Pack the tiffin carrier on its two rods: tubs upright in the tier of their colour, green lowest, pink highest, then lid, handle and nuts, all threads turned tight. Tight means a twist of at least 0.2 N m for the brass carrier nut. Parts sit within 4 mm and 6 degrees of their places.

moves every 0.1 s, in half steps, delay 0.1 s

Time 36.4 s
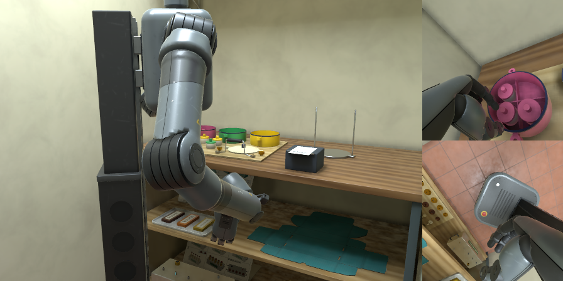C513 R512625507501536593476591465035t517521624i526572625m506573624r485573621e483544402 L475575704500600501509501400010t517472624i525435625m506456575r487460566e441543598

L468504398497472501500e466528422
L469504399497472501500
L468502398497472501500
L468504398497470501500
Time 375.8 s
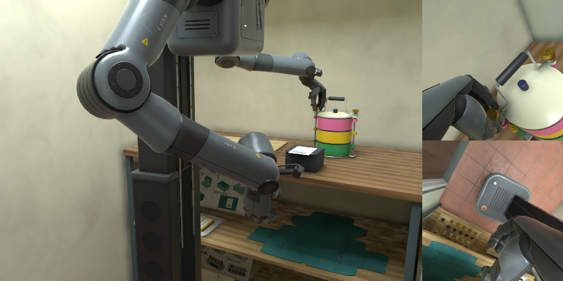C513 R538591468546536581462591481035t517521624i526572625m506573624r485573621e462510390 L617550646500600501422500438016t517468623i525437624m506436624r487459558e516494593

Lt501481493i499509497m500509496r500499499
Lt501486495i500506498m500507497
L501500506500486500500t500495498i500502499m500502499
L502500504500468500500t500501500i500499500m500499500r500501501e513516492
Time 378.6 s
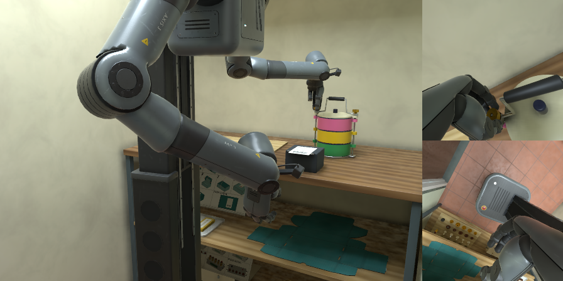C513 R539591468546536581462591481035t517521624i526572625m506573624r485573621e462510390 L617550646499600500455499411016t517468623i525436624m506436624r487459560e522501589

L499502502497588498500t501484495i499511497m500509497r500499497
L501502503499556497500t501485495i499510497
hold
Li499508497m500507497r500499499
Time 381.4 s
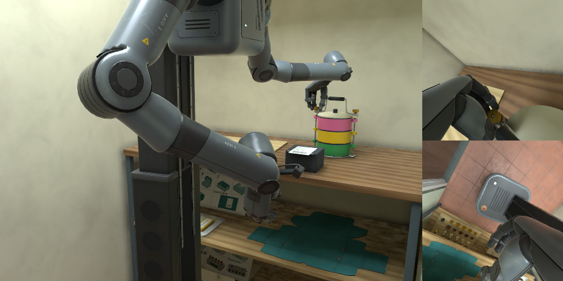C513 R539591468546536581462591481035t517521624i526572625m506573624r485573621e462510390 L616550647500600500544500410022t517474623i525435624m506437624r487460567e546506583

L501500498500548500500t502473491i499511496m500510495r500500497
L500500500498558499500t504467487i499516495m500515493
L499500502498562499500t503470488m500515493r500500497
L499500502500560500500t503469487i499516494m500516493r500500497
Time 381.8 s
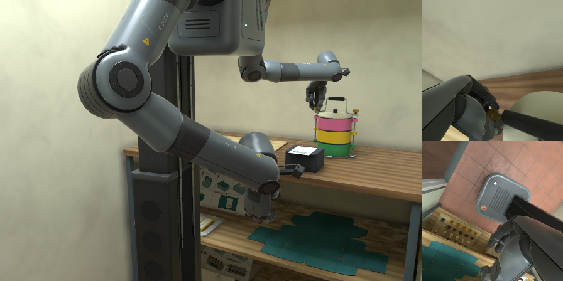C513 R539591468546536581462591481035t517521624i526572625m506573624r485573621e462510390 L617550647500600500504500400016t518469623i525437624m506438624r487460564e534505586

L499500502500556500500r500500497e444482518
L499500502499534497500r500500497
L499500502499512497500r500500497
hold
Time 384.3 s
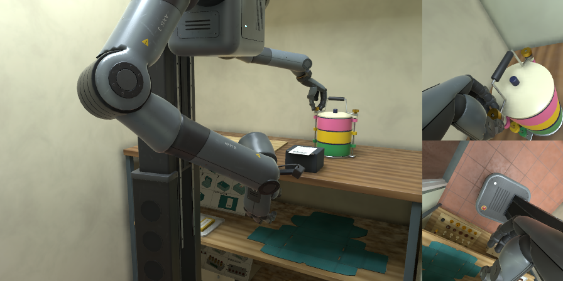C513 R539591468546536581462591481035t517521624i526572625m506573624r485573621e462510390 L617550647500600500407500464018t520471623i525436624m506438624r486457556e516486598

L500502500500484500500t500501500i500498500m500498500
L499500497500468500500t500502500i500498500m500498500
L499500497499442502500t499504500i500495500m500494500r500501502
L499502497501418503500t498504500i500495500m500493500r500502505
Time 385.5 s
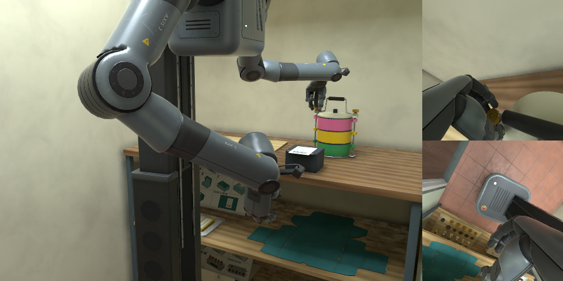C513 R539592468546536581462591481035t517521624i526572625m506573624r485573621e462510390 L617550647501600500525500403030t517476623i526430624m506430624r487460566e540506585

hold
hold
hold
L498500499497500501500t500496500i500504500m500505500
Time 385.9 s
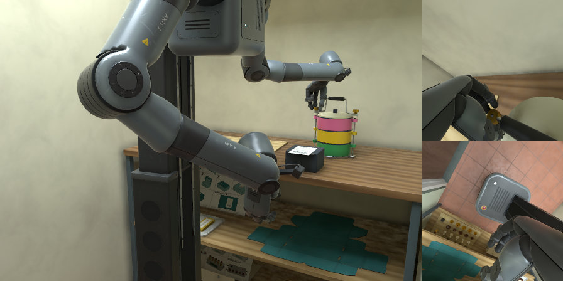C513 R539591468546536581462591481035t517521624i526572625m506573624r485573621e462510390 L617550647500600501527501404030t517476623i526430624m506430624r487460566e541506585

L496500499
Lt500496500i500504500m500505500
L500500500500502500500t500496500i500504500m500505500
L503500499500504500500t499501500i500504500m500505500
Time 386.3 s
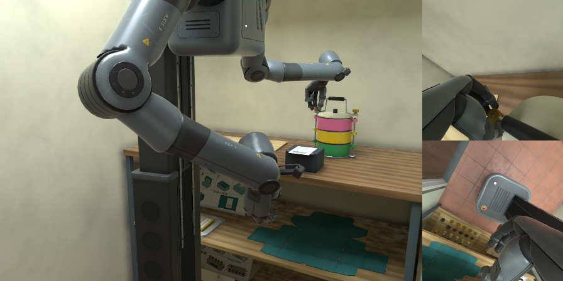C513 R539592468546536581462591481035t517521624i526572625m506573624r485573621e462510390 L616550647500600499527499404022t517473624i525434624m506436624r487460566e540506585

L500500500500508500500i500499500m500505500
L500500500500518500500t500493498i500503499m500502499
L501500498500528500500t502480494i499509497m500508496r500500498
L501500498500532500500t502478493i499510497r500500497
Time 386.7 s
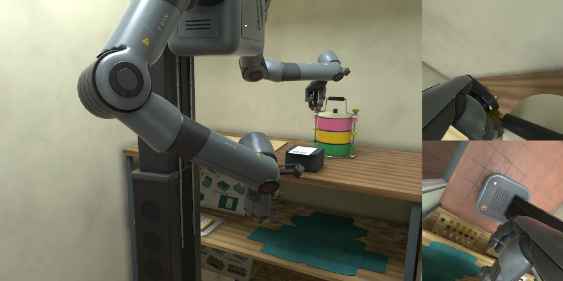C513 R539591468546536581462591481035t517521624i526572625m506573624r485573621e462510390 L616550647500600500517500401019t517472623i525435624m506439625r487460566e536506586

L500500500499532497500t502479493i499510497m500510495e465490512
L500500500499520497500t501476492i499512496m500511495r500500497
Lt501473490i499514495m500512494r500500497
L502500501500502500500t501470488i499516495m500513494
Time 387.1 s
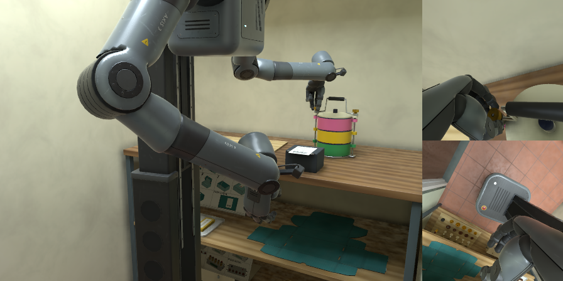C513 R538591468546536581462591481035t517521624i526572625m506573624r485573621e462510390 L616550647500600500499500400016t519470623i525436624m506440624r487460563e532504587

Lt501469487i499516494m500514493r500500497
L502498501500502500500
L502500501500514500500r500499497
L502500501500526500500
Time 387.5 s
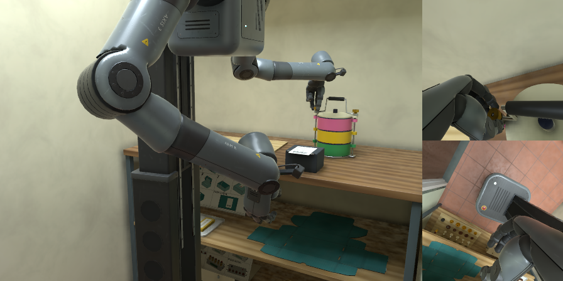C513 R539591468546536581462591481035t517521624i526572625m506573624r485573621e462510390 L616550647500600500497500400015t519470623i525436624m506440624r487460559e530504587

L503500499500520500500
Lt500469487r500499499
hold
hold
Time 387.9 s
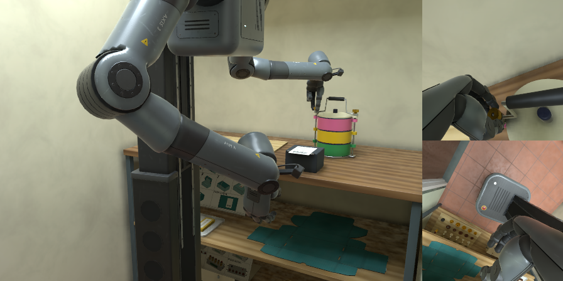C513 R538591468546536581462591481035t517521624i526572625m506573624r485573621e462510390 L616550647500600500486500401015t519470623i525436624m506440624r487458557e528503588

L503500499500514500500
L503500499500526500500
L503500499498520499500
Lt499469487m500513494r500499499
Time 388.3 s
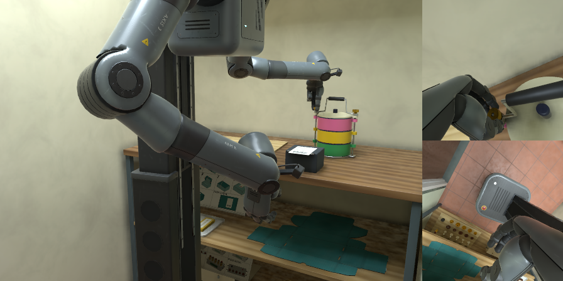C513 R538591468546536581462591481035t517521624i526572625m506573624r485573621e462510390 L616550647500600500476500403015t519469623i525436624m506440624r487458557e526502589

L503500499
hold
L503500499500504500500
L503500499500514500500
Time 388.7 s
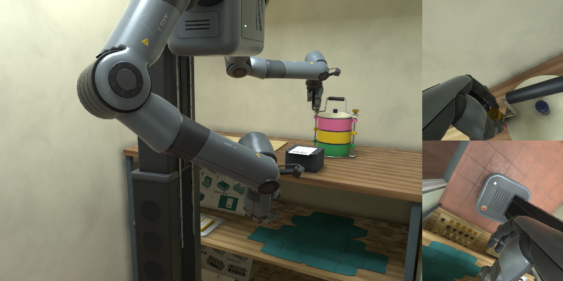C513 R539591468546536581462591481035t517521624i526572625m506573624r485573621e462510390 L616550647500600499474499403015t518469623i525436624m506440624r486457556e525502589

L503500499500522500500
L503500499500516500500t498470487
hold
hold
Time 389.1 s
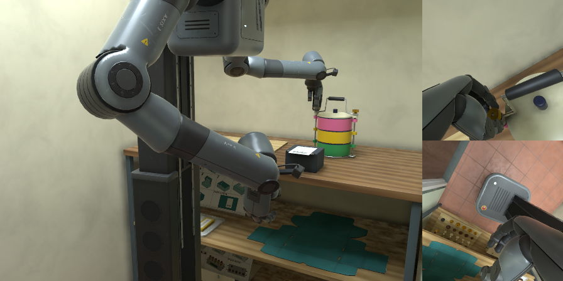C513 R538591468546536581462591481035t517521624i526572625m506573624r485573621e462510390 L616550647500600500465499406015t518470623i525436624m506439624r486457556e524501589

Lt499476491i499513496m500510495
Lt500492498i500504499m500504499
Lt501500500i500499500m500500499
Lt500501500i500499500m500499500
L501500498t500501500i500498500m500498500
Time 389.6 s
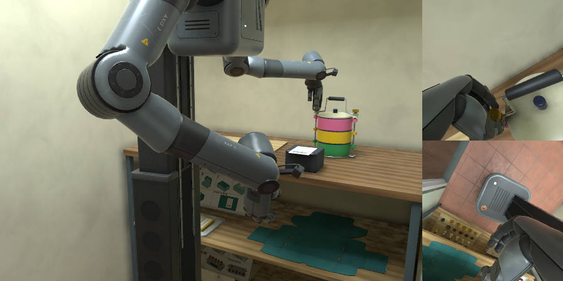C513 R538591468546536581462591481035t517521624i526572625m506573624r485573621e462510390 L617550647500600500464499407019t518472623i525434624m506438624r486457556e524501589

Lt499502500i500498500m500498500
Lt499504500i500496500m500494500r500501502
Lt499504500m500493500r500501505
L500500500i500498500m500494500r500501505
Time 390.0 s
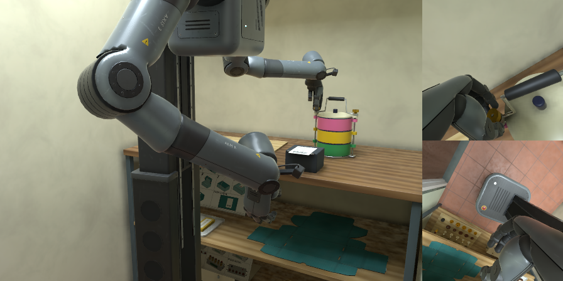C513 R539592468546536581462591481035t517521624i526572625m506573624r485573621e462510390 L617550646500600499464499407027t518475623i526431624m506432624r487458558e523501589

Lm500498500r500501505
Lr500501505
Lm500501500r500501505
L499498502
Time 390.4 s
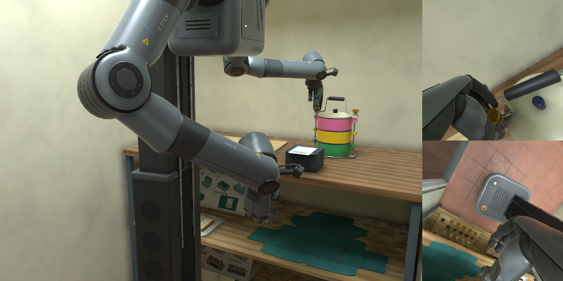C513 R539591468546536581462591481035t517521624i526572625m506573624r485573621e462510390 L617550647500600499464499407030t517476623i526430624m506430624r487459565e524501589

hold
hold
L501500498
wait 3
L498500499
hold
hold
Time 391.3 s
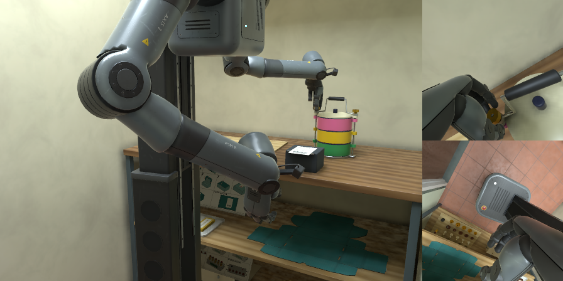C513 R539591468546536581462591481035t517521624i526572625m506573624r485573621e462510390 L617550647500600499464499407030t517476623i526430624m506430624r487460567e523501589

L500498500
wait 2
L500500500501490498500
L500502500501476498500
L503502499503462499500
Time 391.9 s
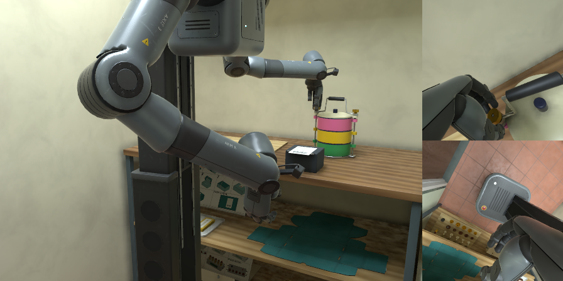C513 R539591468546536581462591481035t517521624i526572625m506573624r485573621e462510390 L617550647501600500472500404030t517476623i526430624m506430624r487460567e525502588

L503500499502458501500e536510493
L500500500500472500500
L500500500500490500500
hold
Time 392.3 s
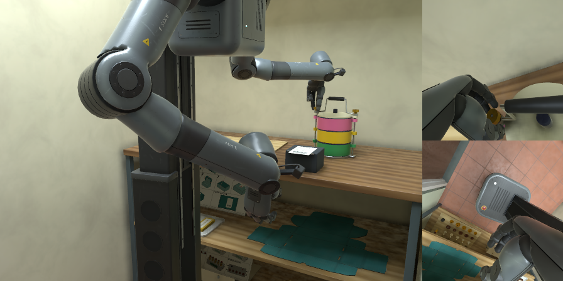C513 R539592468546536581462591481035t517521624i526572625m506573624r485573621e462510390 L617550647501600500493500400030t517476623i526430624m506430624r487460567e530504587

hold
hold
hold
Lt499496500i500504500m500504500
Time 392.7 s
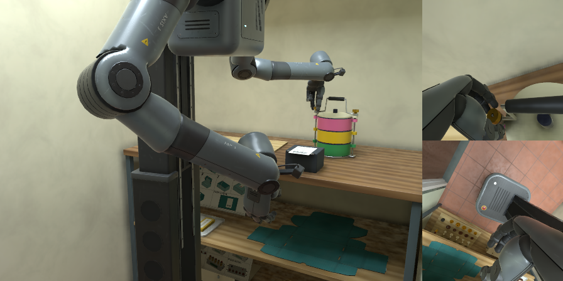C513 R539592468546536581462591481035t517521624i526572625m506573624r485573621e462510390 L617550647501600500493500400030t517476623i526430624m506430624r487460567e530504587

L499500502499500502500
Lt500496500i500504500m500505500
L500500500500502500500t500496500i500504500m500505500
L500500500500504500500t500496500i500504500
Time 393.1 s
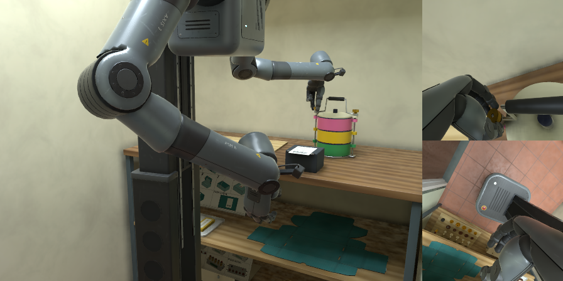C513 R539591468546536581462591481035t517521624i526572625m506573624r485573621e462510390 L617550647500600500492500400021t517473624i525434624m506436624r487460567e530504587

L500500500500506500500t500501500i500499500m500505500
L500500500500518500500t501494498i500503499m500502499
L500500500500528500500t502480494i499509497m500508496r500500497
L500500500500534500500t503475491i499512496m500510495
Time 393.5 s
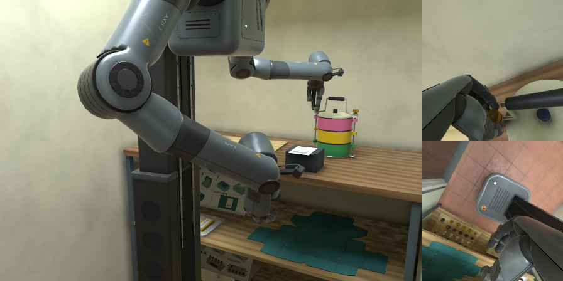C513 R539592468546536581462591481035t517521624i526572625m506573624r485573621e462510390 L617550647499600500480500402018t517471623i525436624m506438624r487460566e527503588

L500500500501532498500t502477492r500500497
L500498500501520498500t501474490i499512496m500511495r500500497
Lt501472489i499514496m500512495r500500497
Lt501469487i499516495m500513494r500500497
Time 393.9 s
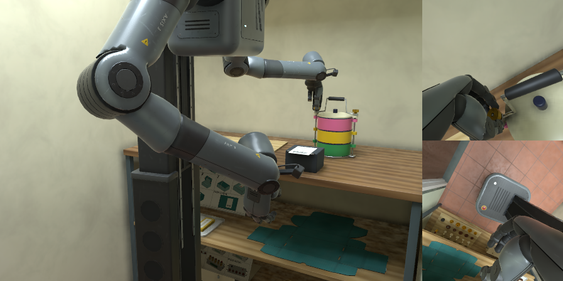C513 R539591468546536581462591481035t517521624i526572625m506573624r485573621e462510390 L617550647500600501465501406016t519470623i525436624m506439624r487459562e523501589

Lt500469487r500500497
L502500501500502500500i499516494
L502500501500510500500r500499497
L500500500500518500500
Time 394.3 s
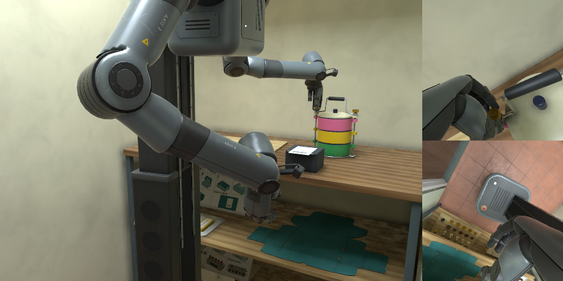C513 R539591468546536581462591481035t517521624i526572625m506573624r485573621e462510390 L617550647500600501462501407015t519469623i525436624m506439624r487459558e523501589

L500500500498522499500
L502500501498522499500r500499499
L502500501500514500500
hold
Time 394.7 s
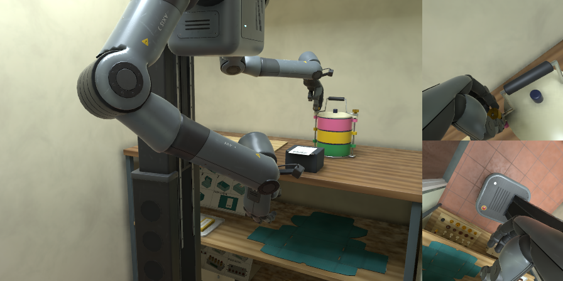C513 R538591468546536581462591481035t517521624i526572625m506573624r485573621e462510390 L616550647500600500450500413015t520469623i525436624m506439624r487458557e520500590

Lt497470487r500499500
hold
L503500499500504500500
L500500500500512500500
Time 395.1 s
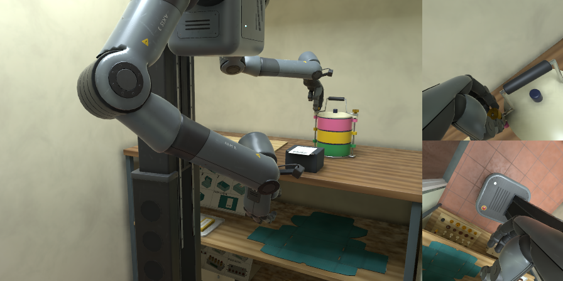C513 R539591468546536581462591481035t517521624i526572625m506573624r485573621e462510390 L616550647500600501450500414015t520469623i525436624m506439624r486457557e520499590

L500500500500518500500
L501500498500514500500
hold
Lt496470487
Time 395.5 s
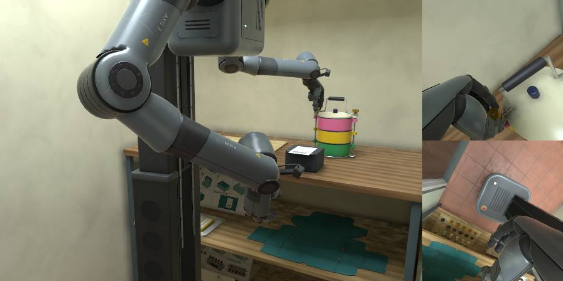C513 R539591468546536581462591481035t517521624i526572625m506573624r485573621e462510390 L616550647500600501443501418015t520469623i525436624m506439624r486457557e519498591

hold
L500500500
L499500502500504500500
L499500502500510500500e494486508
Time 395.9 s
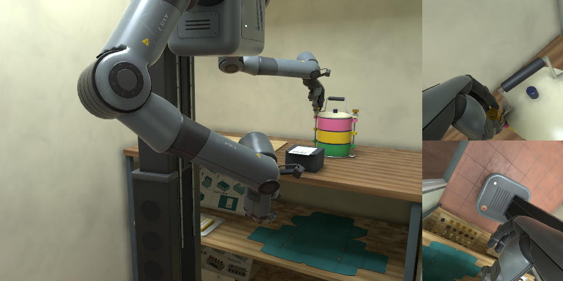C513 R539592468546536581462591481035t517521624i526572625m506573624r485573621e462510390 L617550646500600501442501419016t515469623i525436624m506438624r486457557e519498591

L499500502500516500500
L499500502500512500500
hold
hold
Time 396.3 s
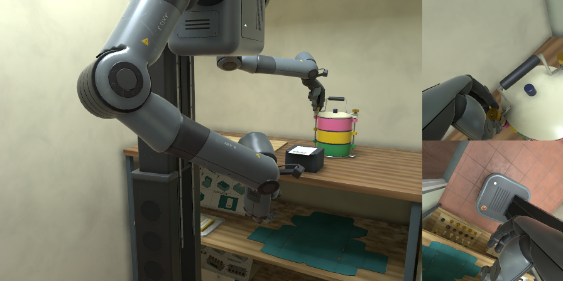C513 R539592468546536581462591481035t517521624i526572625m506573624r485573621e462510390 L617550646500600501436501423016t515469623i525436624m506438624r486457557e517496592

L498500503497516501500
L497500505497530501500
L497500505500534500500t502470487m500515493
L498500503500534500500
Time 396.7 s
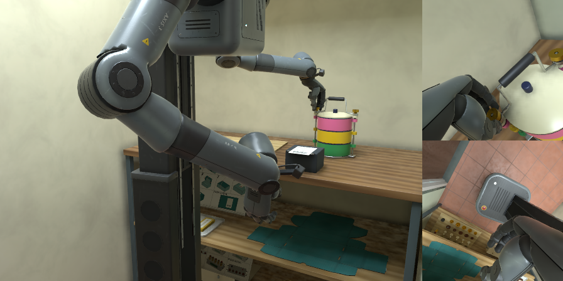C513 R539592468546536581462591481035t517521624i526572625m506573624r485573621e462510390 L617550647500600500424500435016t515469623i525436624m506438624r486457557e516493594

L498500503500534500500
L498500503500534500500
L498500503500534500500
L498498503500532500500
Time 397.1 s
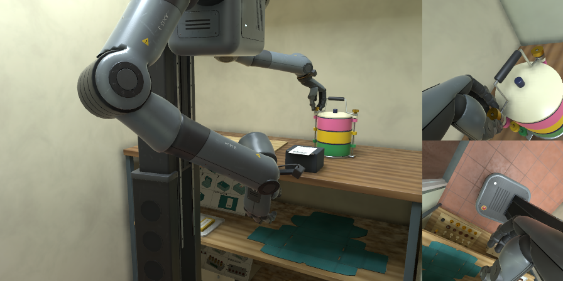C513 R539592468546536581462591481035t517521624i526572625m506573624r485573621e462510390 L617550647500600501410500455016t517469623i525436624m506438624r486457557e515487597

L498498503498520499500
hold
L499498502500502500500
hold
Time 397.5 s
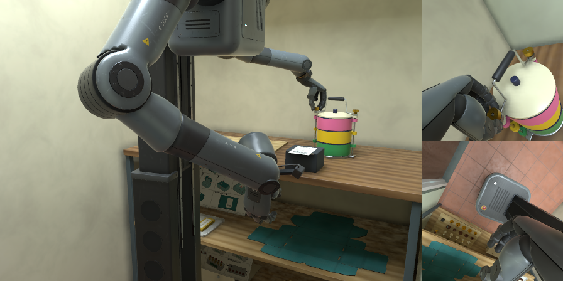C513 R539592468546536581462591481035t517521624i526572625m506573624r485573621e462510390 L617550647500600500407500463016t518469623i525435624m506438624r486457557e516486598

Lt499477492i499513496m500510496
Lt499492498i500504499m500504499
Lt500501500i500499500m500499500
Lt500501500i500499500
Lt499501500i500499500m500498500
Lt499502500i500498500m500498500
Lt499505500i500496500m500495500r500501502
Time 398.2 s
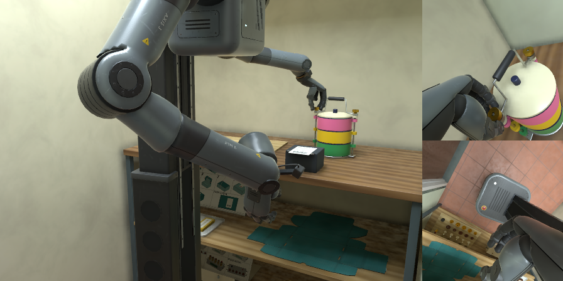C513 R539591468546536581462591481035t517521624i526572625m506573624r485573621e462510390 L616550647500600500407500463021t518472623i525432625m506436624r486457557e516485598

Lt499505500i500495500m500495500r500501505
Lt499503500i500498500r500501505
Li500501500r500501505
Lr500501505
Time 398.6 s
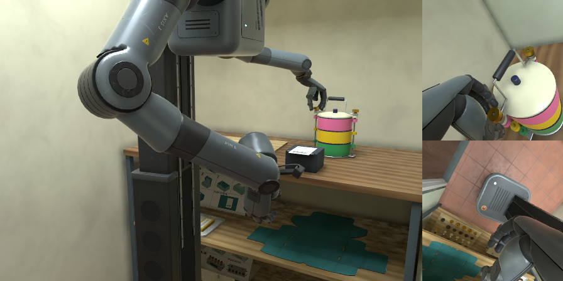C513 R539592468546536581462591481035t517521624i526572625m506573624r485573621e462510390 L616550647500600500407500463030t517476623i526429625m506431624r487458561e515485598

Lr500501504
Lr500501503
hold
hold
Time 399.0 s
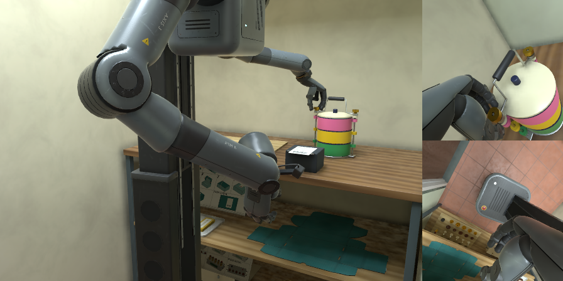C513 R539591468546536581462591481035t517521624i526572625m506573624r485573621e462510390 L616550647500600500407500463029t517476623i526430625m506431624r487460567e516485598

Lm500499500
L500498500
L500484500
L500458500
L500430500501498503500
L500408500501492503500
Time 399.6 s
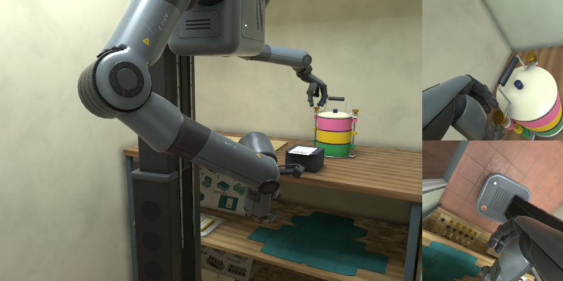C513 R539592468546536581462591481035t517521624i526572625m506573624r485573621e462510390 L617541647500600501407500463030t517476623i526430625m506430624r487460567e514482599

L510410492502484504500
L525434481505476506500e511474512
L538462473506468509500
L544486467508466510500
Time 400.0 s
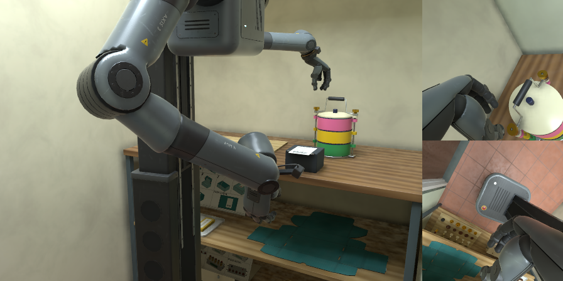C513 R538592468546536581462591481035t517521624i526572625m506573624r485573621e462510390 L621526643495600503415498447030t517476623i526430625m506430624r487460567e516477602

L545498465508466510500
L545502465507466507500
L545500465507466507500
L544498464508466510500
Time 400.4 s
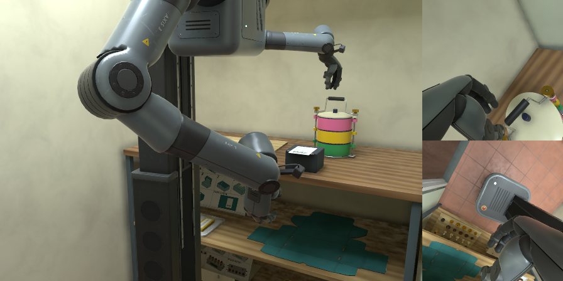C513 R539592468546536581462591481035t517521624i526572625m506573624r485573621e462510390 L631526636488599506432496427030t517476623i526430625m506430624r487460567e529477603

L545500465508466510500
L546500464509466508500e582486493
L546504464507466507500e586486488
L544512467507466507500
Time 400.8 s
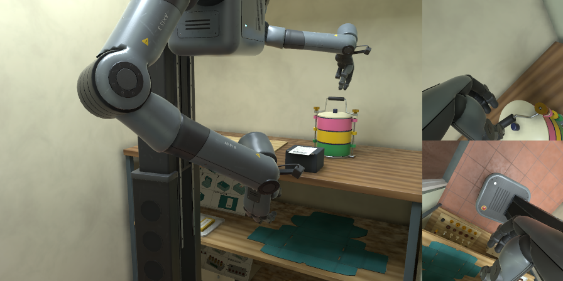C513 R539592468546536581462591481035t517521624i526572625m506573624r485573621e462510390 L642527627478597507457497410030t517476623i526430625m506430624r487460567e547475601

L541534468507466507500
L540560469507468507500
L532572474505476506500
L522566481504486505500
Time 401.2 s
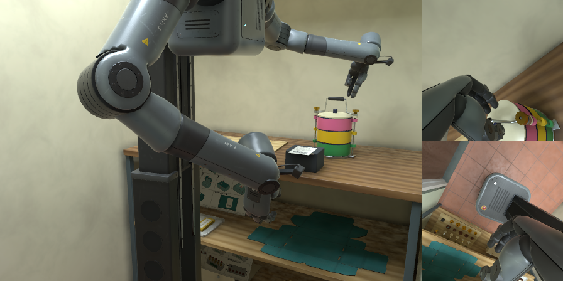C513 R539592468546536581462591481035t517521624i526572625m506573624r485573621e462510390 L648538622472596506477499403030t517476623i526430625m506430624r487460567e565481592

L511548491503492502500
hold
hold
hold
